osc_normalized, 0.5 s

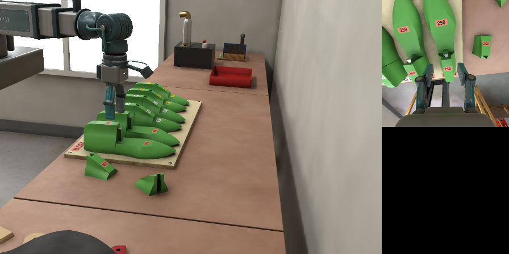R 565 -221 127, 0 0 -100, -12 -99 0, 54. Camera 907 -1310 493, -11 94 -33, 99 14 5

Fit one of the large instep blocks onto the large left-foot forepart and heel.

[-0.063, -0.591, -0.187, 0.010, -0.002, -0.074, -0.13]
